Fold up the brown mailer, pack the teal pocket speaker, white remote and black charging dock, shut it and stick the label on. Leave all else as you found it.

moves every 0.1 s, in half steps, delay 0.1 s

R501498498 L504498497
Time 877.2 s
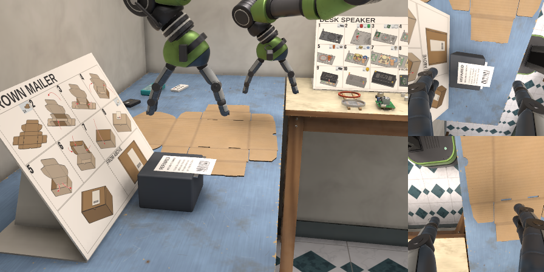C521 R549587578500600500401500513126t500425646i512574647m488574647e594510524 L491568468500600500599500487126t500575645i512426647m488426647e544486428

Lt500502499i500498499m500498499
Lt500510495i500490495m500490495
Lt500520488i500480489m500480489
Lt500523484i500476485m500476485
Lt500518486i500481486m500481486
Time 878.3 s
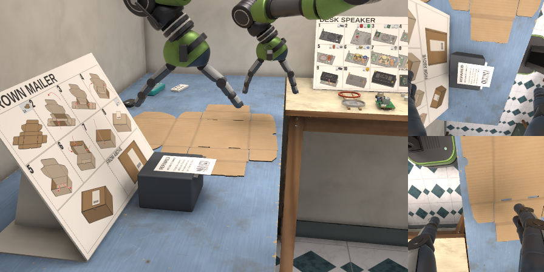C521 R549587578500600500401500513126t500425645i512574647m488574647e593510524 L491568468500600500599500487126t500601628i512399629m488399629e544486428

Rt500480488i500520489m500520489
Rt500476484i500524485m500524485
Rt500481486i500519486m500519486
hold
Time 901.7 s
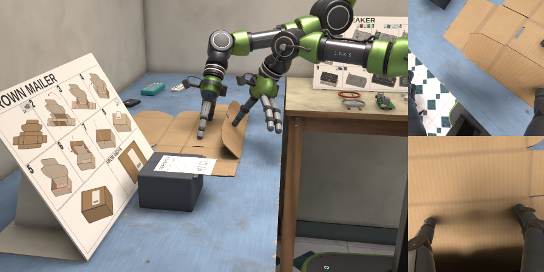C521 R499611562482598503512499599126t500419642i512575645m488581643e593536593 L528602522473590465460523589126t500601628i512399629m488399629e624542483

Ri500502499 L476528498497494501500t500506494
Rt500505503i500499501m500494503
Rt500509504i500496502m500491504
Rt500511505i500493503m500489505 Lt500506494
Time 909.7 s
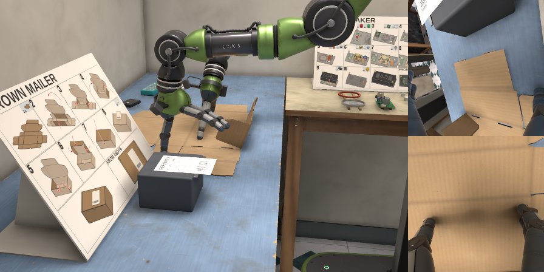C521 R499611562482598503512499599126t500419643i512578645m488583642e593537593 L493601498544585469427553543126t500602628i512399629m488399629e565529496

hold
L503504506
L503504506503506495500t500504497
L503506504510506494500
L503506499520506492500t500504496
L502508496527506492500
L502508496532506492500t500504495
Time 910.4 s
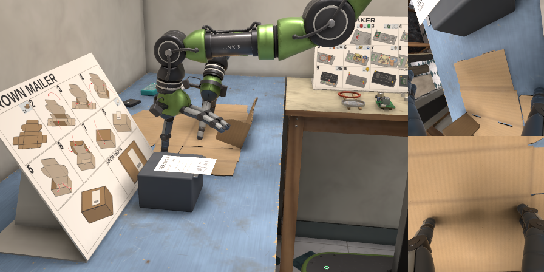C521 R499611562482598503512499599126t500419643i512578645m488583642e593537593 L493602498545586474428552546126t500602628i512399629m488399629e565528494

L502508496535506494500
L501508498536506492500t500505495
L503506499535506494500
L504504502535508494500t500507493
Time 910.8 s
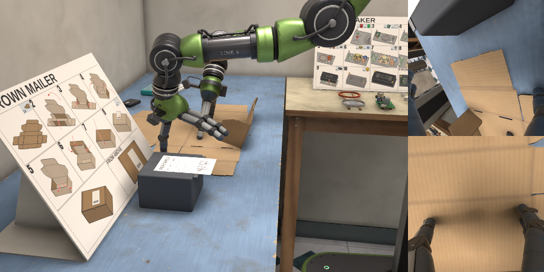C521 R499611562482598503512499599126t500419643i512578644m488583642e593537593 L493603496547587490429545554126t500600629i512399629m488399629e562527490

L504502505532508495500t500508493
L505500507530508495500t500508492
L503498511527508496500t500508493
L502494508522506496500
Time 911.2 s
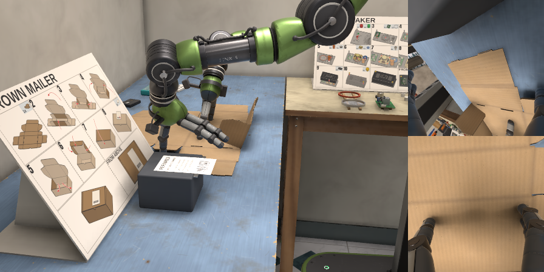C521 R499611562482598503512499599126t500418642i512578644m488584642e593537593 L493604497550587505431536563126t500604625i512399629m488399629e560526487

L502490510517504498500
L501486512512504499500t500501499
L503482515504502500500t500499500
L503480520500502500500t500498501
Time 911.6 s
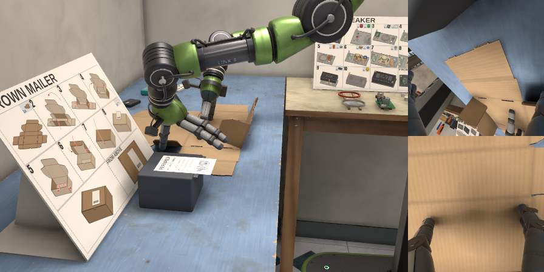C521 R499611562482598503512499599126t500418642i512578644m488583642e593537593 L493602498551585510433532567126t500608622i512399629m488399629e560525486

L505480525493500501500t500497502
L506482531488500501500
L505484532
L504486531492502502500t500501499i500501500m500501500
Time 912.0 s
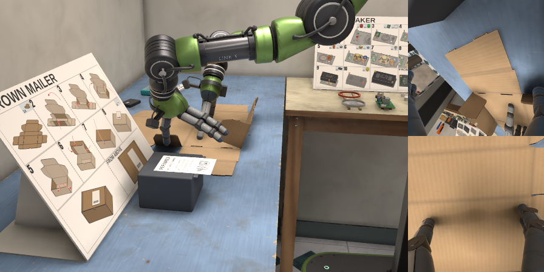C521 R499611562482598503512499599126t500418642i512578644m488583642e593537593 L494599502550586507432534565126t500600629i512399629m488399629e562527489

L501488528493506510500i500501501m500501501
L498492524492512519500t500498501i500503502m500503502
L497494523491516525500t500496503
L495494522489518528500t500492506i500506505m500506505
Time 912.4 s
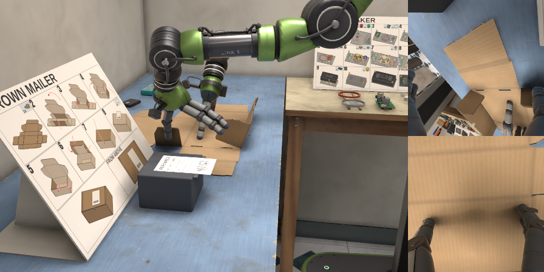C521 R499611562482598503512499599126t500418642i512578644m488583642e593537593 L494597506545589502432533566126t500598630i512401631m488401631e567530491

L495496522489520528500t500484510i500512508m500512508
L493496521489520528500t500483510i500514508m500514508
L489496521486526526500t500480509i500517508m500517508
L484494521483530523500t500487505i500512505m500512505
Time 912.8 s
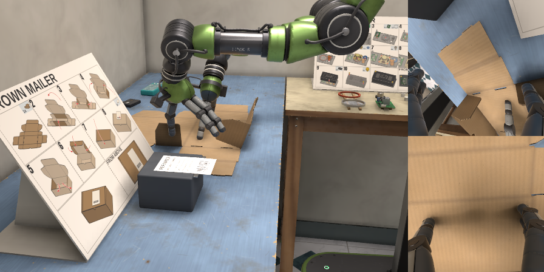C521 R499611562482598503512499599126t500418642i512578644m488583642e593537593 L492597510528596491436525573126t500579642i512417640m488417640e573533493

L482492525481536519500t500497500i500504501m500504501
L481492524478538516500t500505499i500499501m500499501
L480492525479538514500t500515494i500491496m500491496
L477494526477538513500t500498502i500507504m500507504
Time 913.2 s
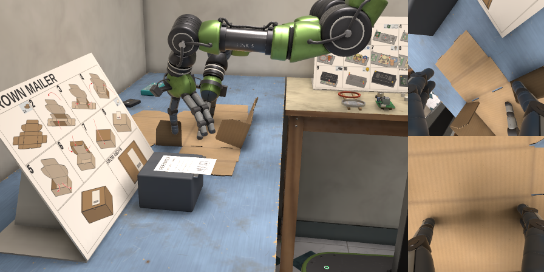C521 R499611562482598503512499599126t500418642i512578644m488583642e593537593 L489596513515596476449529581126t500579642i512419642m488419642e574533497

L479496527478540511500t500503500i500501501m500501501
L480498530479540509500t500505498i500497499m500497499
L480502530482542508500i500495498m500495498
L477506531486544506500t500504498i500499500m500499500
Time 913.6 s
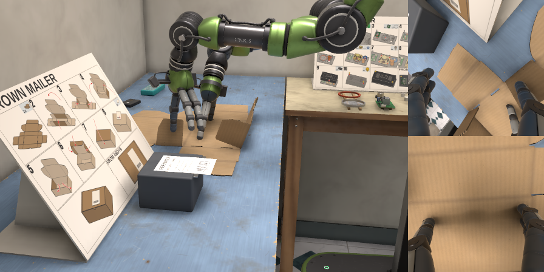C521 R499611562482598503512499599126t500418642i512578644m488583642e593537593 L485595517504593464464535586126t500581642i512418642m488418642e573532500

L475512530489546503500t500502499
L476518528492546502500t500498501i500504502m500504502
L476522528493546501500t500494503i500505502m500505502
L477524526495544502500t500488505i500509504m500509504
